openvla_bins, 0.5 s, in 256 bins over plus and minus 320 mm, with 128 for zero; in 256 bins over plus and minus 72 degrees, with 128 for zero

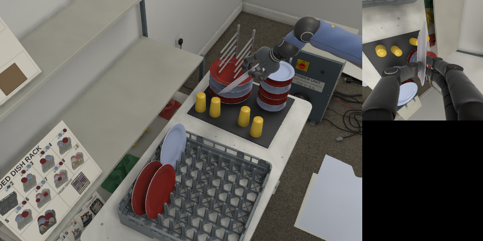R 295 -211 1633, -37 22 90, -57 -82 -3, 0, tips 0 -9 175, 15 10 178, -15 11 178. Base. Camera 2219, -1 -66 -75

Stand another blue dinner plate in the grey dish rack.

111 141 116 129 99 81 0 128 128 128 128 128 128 128 128 128 128 128 128
